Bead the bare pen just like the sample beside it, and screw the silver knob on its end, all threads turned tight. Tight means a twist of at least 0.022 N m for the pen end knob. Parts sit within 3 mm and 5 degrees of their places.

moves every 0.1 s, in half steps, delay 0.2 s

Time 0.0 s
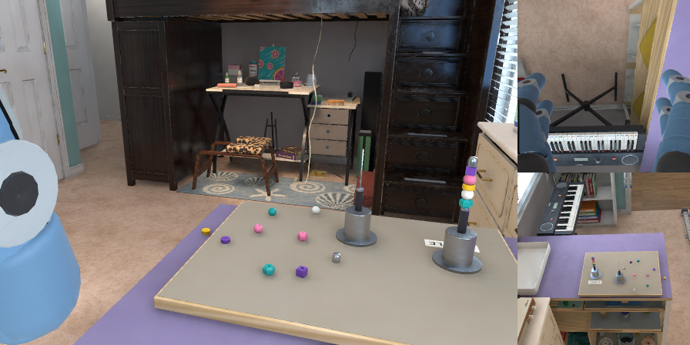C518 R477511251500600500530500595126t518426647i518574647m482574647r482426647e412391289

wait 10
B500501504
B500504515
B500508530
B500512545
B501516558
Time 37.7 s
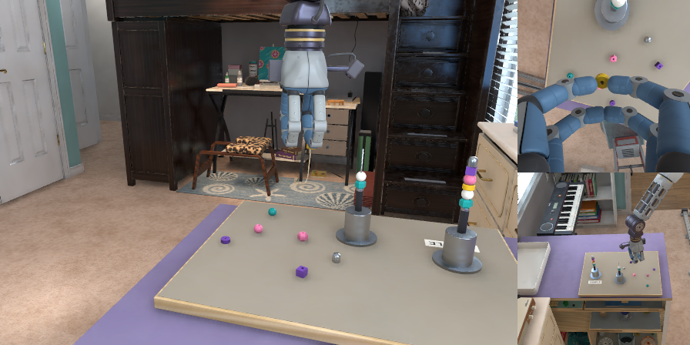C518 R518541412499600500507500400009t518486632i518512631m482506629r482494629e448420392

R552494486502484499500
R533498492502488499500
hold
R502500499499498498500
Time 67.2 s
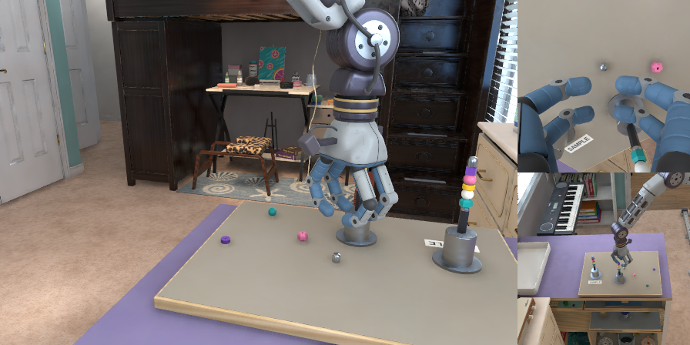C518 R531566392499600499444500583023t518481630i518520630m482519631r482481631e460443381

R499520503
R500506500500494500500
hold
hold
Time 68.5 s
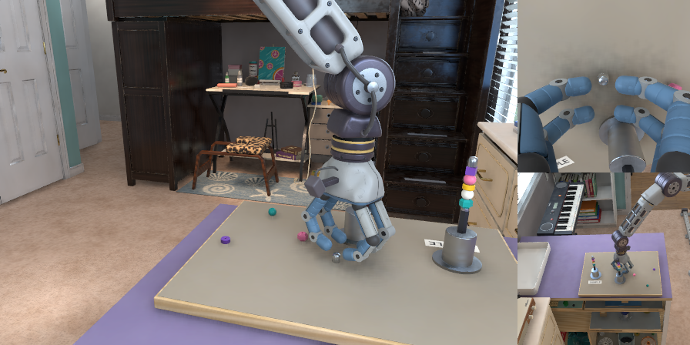C518 R532578393499600500432500573023t518481630i518520630m482519631r482481631e462453382

R500512500
R500512500
R500508500
R500500500
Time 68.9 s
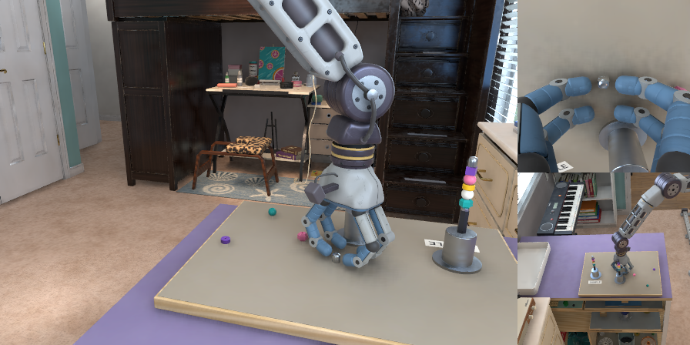C518 R532581393499600500432500573023t518481630i518520630m482519631r482481631e463456382

hold
hold
hold
hold
hold
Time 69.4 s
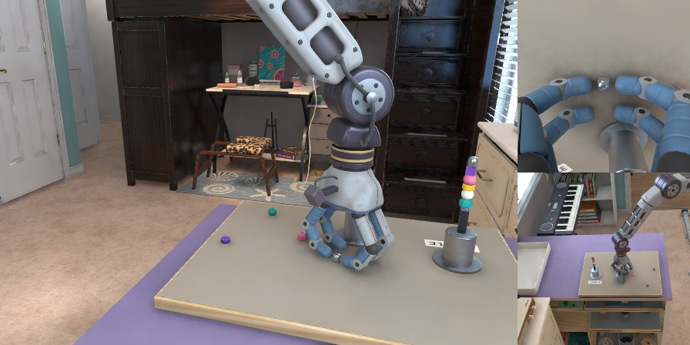C518 R532581393499600500432500573023t518481630i518520630m482519631r482481630e463456382

Rt500502500m500499500r500501500
Rt500505500i500496500m500496500r500504500
Rt500506500i500495500m500495500r500505500
Rm500495500r500505500
Rt500503500i500495500m500495500r500505500
Rt500502500i500495500m500495500r500505500
Rt500503500i500495500m500495500r500505500
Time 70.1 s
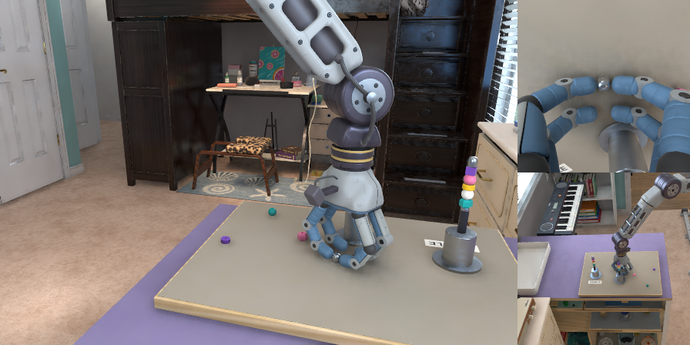C518 R532581393499600500432500573013t518486630i518516630m482515631r482485630e463456382

Rt500498500i500501500m500495500r500505500
Ri500501500m500495500r500505500
Rm500495500r500505500
Rt500502499i500498499m500499499r500501499
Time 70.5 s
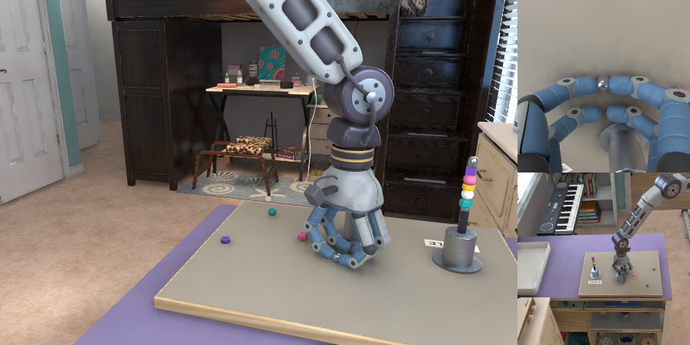C518 R532581393499600500432500573009t518487631i518513631m482510631r482491631e463456382

Rt500505498i500494497m500496497r500503497
Rt500507497i500491495m500493495r500506495
Ri500491496r500507496
hold
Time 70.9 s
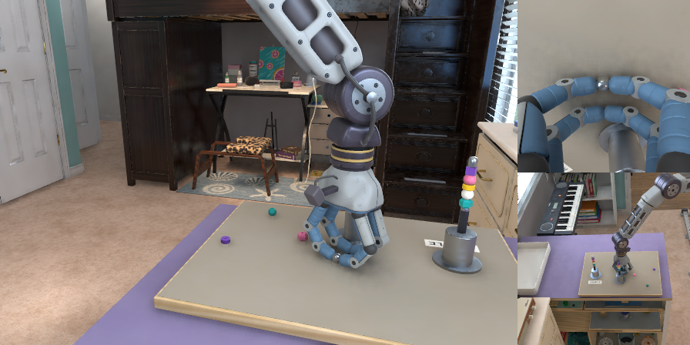C518 R532581393499600500432500573009t518487630i518513630m482507630r482493630e463456382

R500492500t500505498m500494497r500507497
R500482500501500497500
R500462500i500492496
R500444500
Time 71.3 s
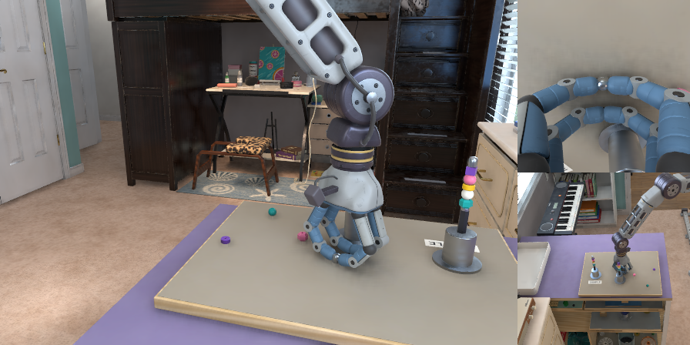C518 R532580393500600500432500573007t518488630i518511630m482506629r482494629e462454382

R501422502
R502408503
R502400508500498500500
R504400511500492500500
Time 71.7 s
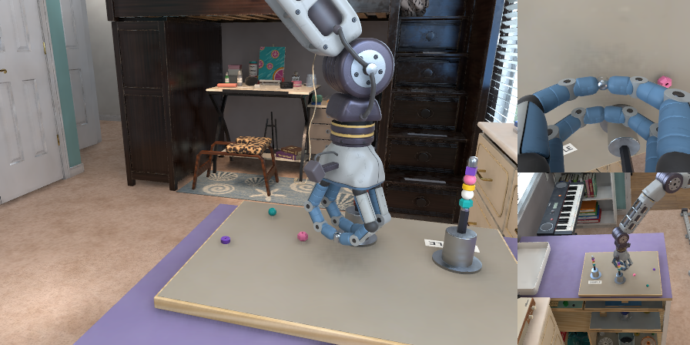C518 R532570393501600500432501573007t518488630i518511630m482506630r482494629e461446382

R505402520499478503500
R510404529498460501500
R517418548500450500500
R524440565500446500500
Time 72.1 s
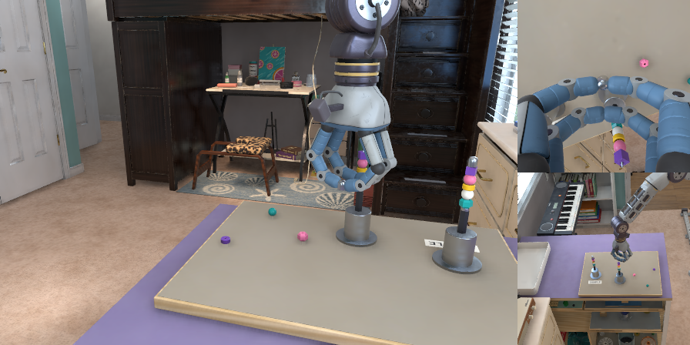C518 R533548396500600500425500566007t518488630i518511630m482506630r482494629e455431383

R530468575501446502500
R531490572498446501500
R524500560500446500500
R515504545500446500500
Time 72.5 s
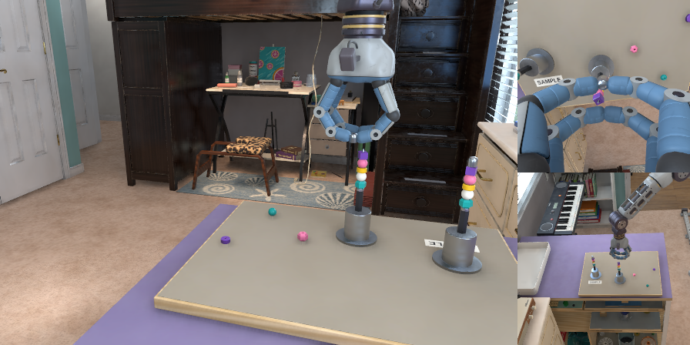C518 R537537407501600500408501538007t518488630i518511630m482506630r482494629e455432388

R507502524500462500500
R503502510500482500500
hold
hold
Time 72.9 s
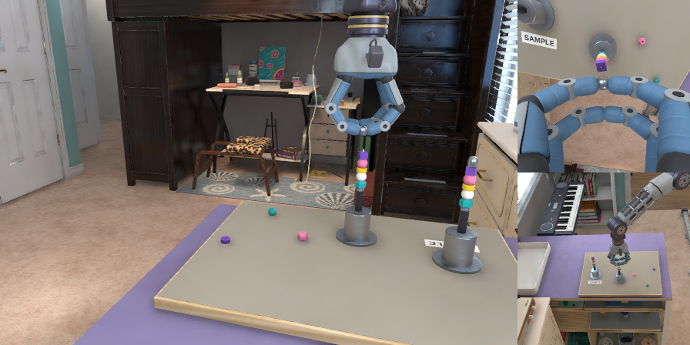C518 R540537417500600499400500503007t518488630i518511630m482506630r482494629e456439394

R499500498
R500500496
R499502491
R500506488
